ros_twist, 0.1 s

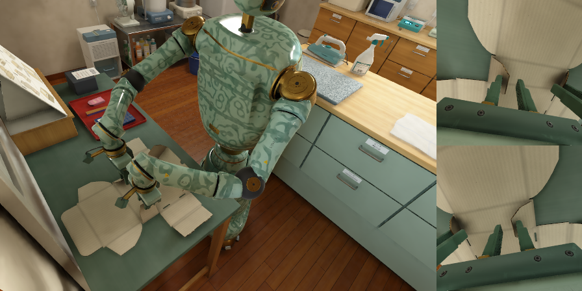R 533 -41 56, -1 17 -99, 1 -99 -17, 28. L 533 82 57, 1 -16 -99, 0 -99 16, 28. Base. Camera 712 505 785, -54 -45 -71, -73 68 12

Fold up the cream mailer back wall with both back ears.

right_twist: {linear: {x: -0.002, y: 0.022, z: -0.067}, angular: {x: 0.49, y: 0.01, z: 0.01}}
right_gripper: {position: 0.024}
left_twist: {linear: {x: -0.003, y: -0.025, z: -0.064}, angular: {x: -0.48, y: -0.03, z: -0.05}}
left_gripper: {position: 0.024}
cmd_vel: {linear: {x: 0.000, y: 0.000}, angular: {z: 0.00}}
